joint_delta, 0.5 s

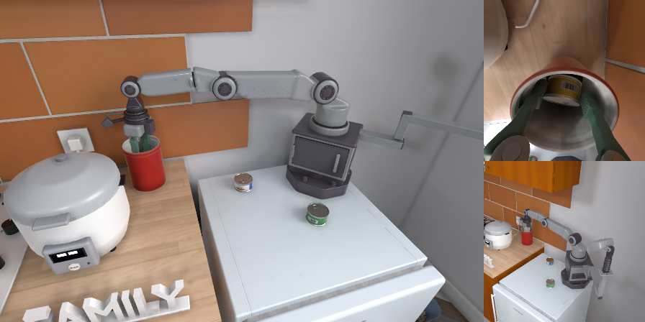R joints 52 81 14 0 83 16, 371 -473 162, 3 -3 -100, -93 -38 -1, 59. Camera 853 119 627, -74 -38 -56, -47 88 2

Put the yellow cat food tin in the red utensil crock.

R500537483500481500489
